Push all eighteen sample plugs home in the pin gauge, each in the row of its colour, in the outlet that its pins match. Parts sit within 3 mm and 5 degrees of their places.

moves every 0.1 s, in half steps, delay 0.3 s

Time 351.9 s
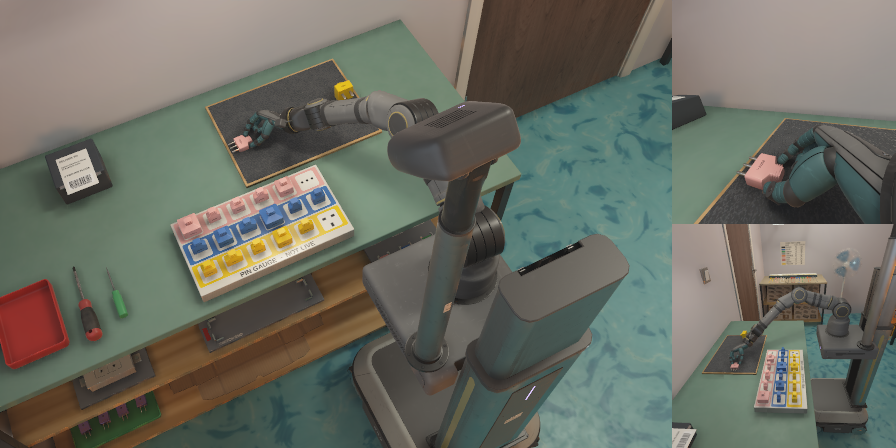C559 R432844528433564464453500588016t513519605i513559605m505536562e528773481

Rt500505500i499495500
Rt500505500i500495500
R500500500t500505500i500494500
Rt500504500i501494500
Rt500505500i501494500
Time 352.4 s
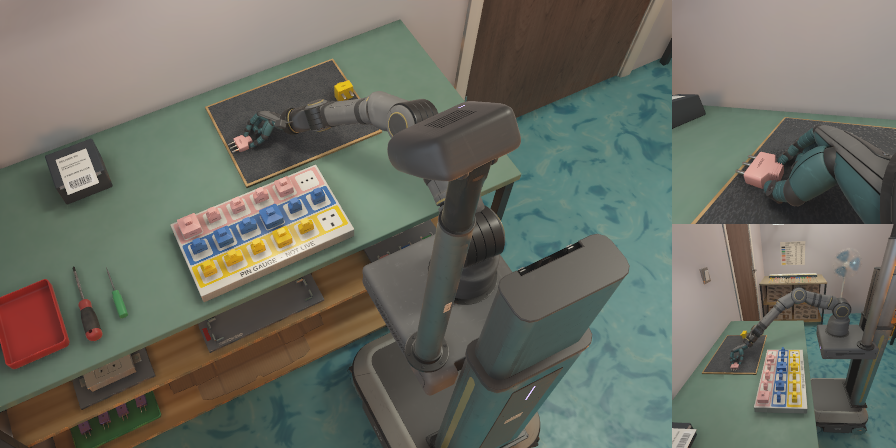C559 R432845529433564464453500588013t513521605i513557606m505536562e528774481

Rt500506498i501493498
R500498500t501518493i503481492m500500498
R500488500t503528487i505473486m500500497
R501474499t502521492i504480491
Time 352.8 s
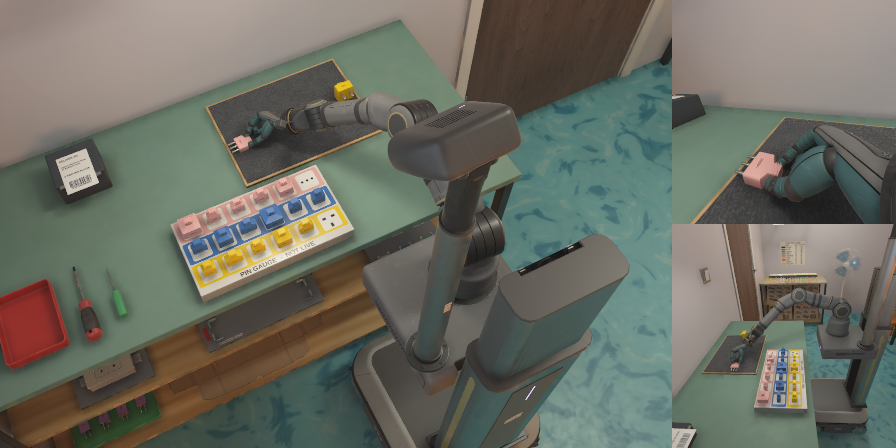C559 R432845529433564464453500588007t513525605i513552606m505536562e528774481

R500454497507494499500t501515495i502487495m500500497
R497440494516488497500m500500497
R491438487532476490500
R485444478548464484500t501514495m500500497
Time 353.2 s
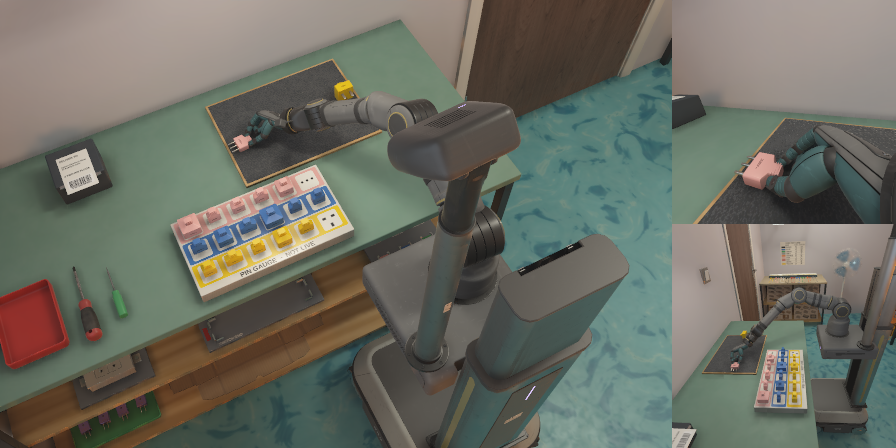C559 R432843528433564464453500588005t513526604i513551605m505536559e528772480

R482452471565454479500
R478456466573446477500
R478458464578444475500m500500498
R476458462579442474500
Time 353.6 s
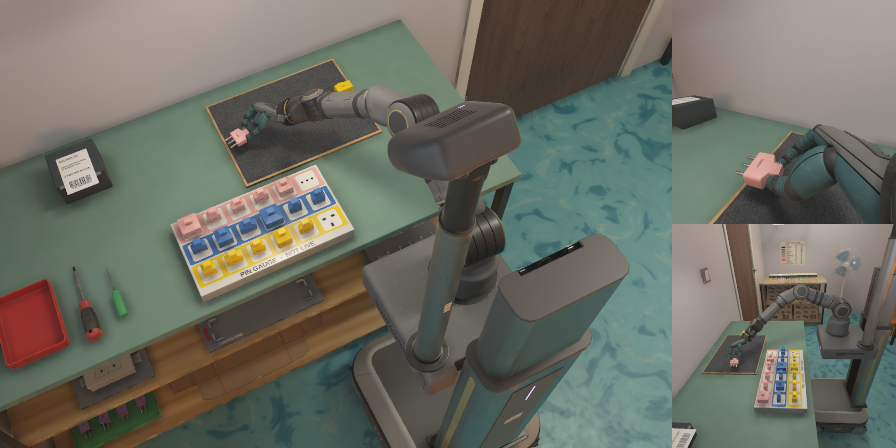C559 R431834526441574468441488580005t513526604i513551605m506536556e527765476

R478458461579442474500
R479458462579442474500m500501499
R481458461579442474500
R481458461579442474500
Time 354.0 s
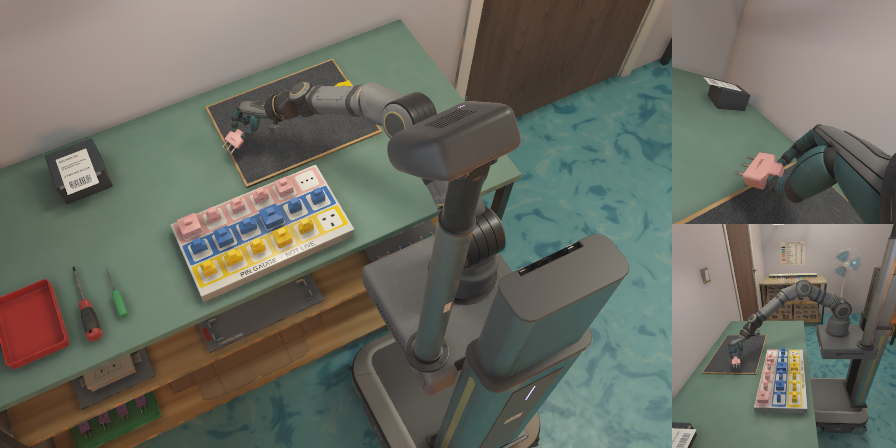C559 R427828521460591489418470548005t513526604i513551605m506536554e524760472

R481458461579442474500
R481460461578442475500
R482462462576444477500
R485466465571448477500
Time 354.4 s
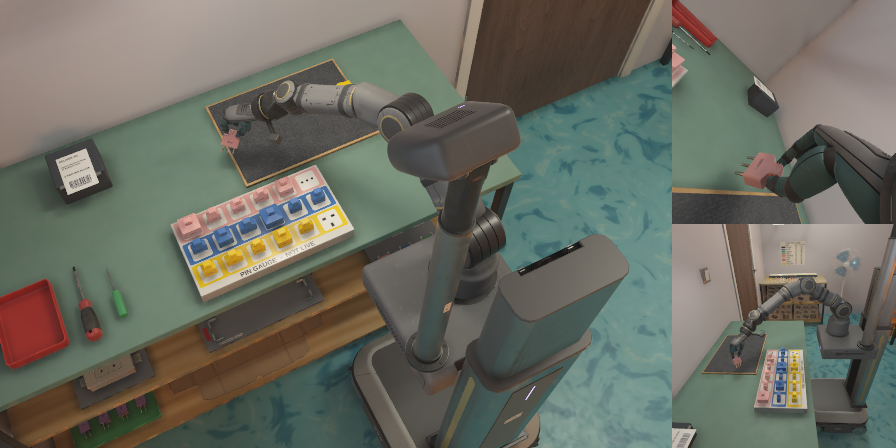C559 R425822516471595516405470510006t513526604i513551605m506537553e522756467

R489472473556458482500
R491480481542470486500
R496488490523482493500
hold
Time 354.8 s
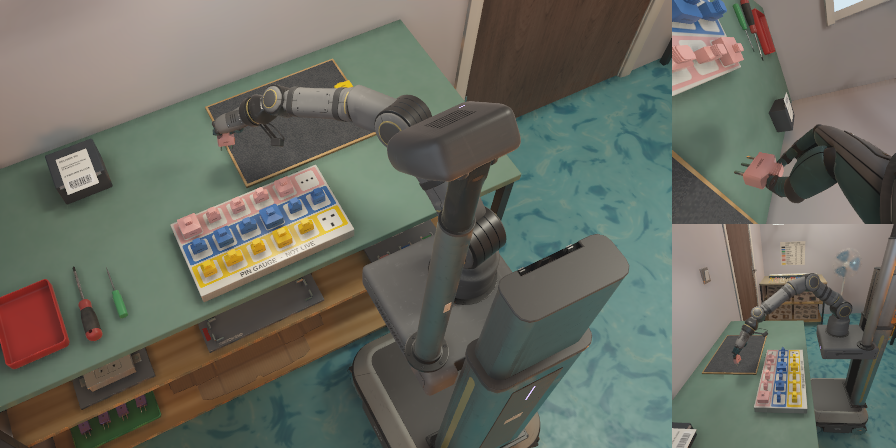C559 R422816511474585546405487470006t513526604i513551605m506537553e521751462

hold
hold
hold
hold
